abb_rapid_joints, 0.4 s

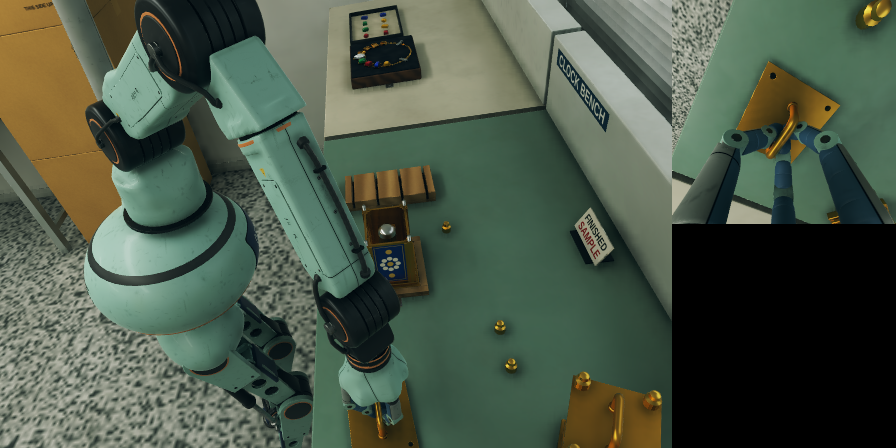R joints 65 49 104 7 26 -57, 198 -454 31, -1 0 -100, 97 -26 -1, 0, tips 0 -8 145, 6 2 146, -5 2 146. Torso joints 322. Base. Camera 121 -826 755, 15 73 -66, 93 -34 -17
MoveAbsJ [65.1,49.2,103.5,7.3,26.0,-56.7], vmax, fine, tool0;
g_MoveTo 0.0;
Set_thumb [0.0,-8.2,145.5];
Set_index [5.5,1.9,145.8];
Set_middle [-5.1,1.7,145.9];
Set_torso [321.8];
Set_base [0.0,0.0,0.0];

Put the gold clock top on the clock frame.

MoveAbsJ [65.1,48.4,103.8,7.1,26.5,-56.5], vmax, fine, tool0;
g_MoveTo 26.7;
Set_thumb [0.0,12.7,131.5];
Set_index [-21.5,-12.1,122.7];
Set_middle [22.4,-13.0,122.3];
Set_base [-0.1,0.1,0.0];
